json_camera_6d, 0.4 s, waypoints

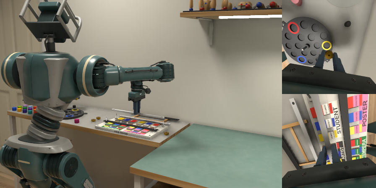R -23 102 1702, -1 98 19, -51 16 -84, 16. L -432 23 2009, 0 98 19, 70 -14 70, 25. Base. Camera 514, 1 -98 -19
{"right": {"position": [-0.023, 0.102, 1.702], "rotation": [0.859, 0.104, -0.501, -0.512, 0.164, -0.843], "gripper": 0.016}, "left": {"position": [-0.432, 0.023, 2.009], "rotation": [-0.717, -0.137, 0.684, 0.697, -0.136, 0.704], "gripper": 0.025}, "base": [0.000, 0.000, 0.000]}

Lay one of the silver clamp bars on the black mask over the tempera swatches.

{"right": {"position": [-0.059, 0.118, 1.643], "rotation": [0.858, 0.098, -0.505, -0.514, 0.161, -0.842], "gripper": 0.009}, "left": {"position": [-0.432, 0.023, 2.009], "rotation": [-0.717, -0.138, 0.684, 0.697, -0.136, 0.704], "gripper": 0.000}, "base": [0.000, 0.000, 0.000]}
